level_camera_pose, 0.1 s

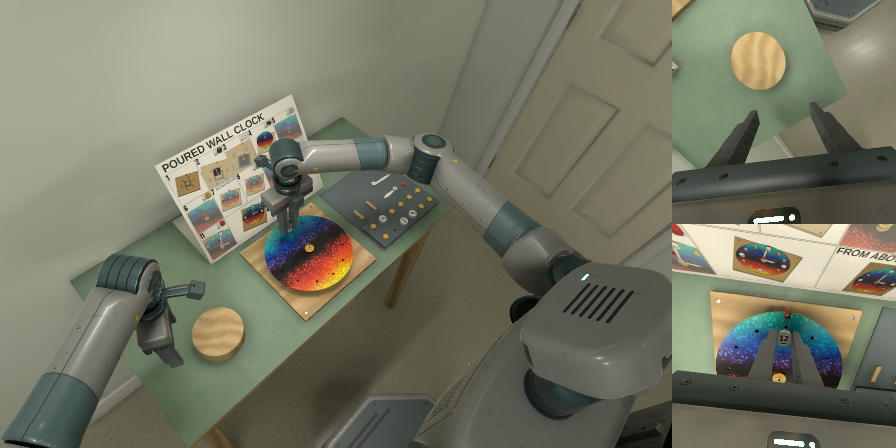R -56 924 651, 0 100 0, 72 0 69, 22. L -260 825 289, 0 100 0, 36 0 -93, 80. Base. Camera 980, 7 81 58, 100 -8 0
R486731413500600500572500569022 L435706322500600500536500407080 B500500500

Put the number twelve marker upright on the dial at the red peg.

R486731413500600500572500569011
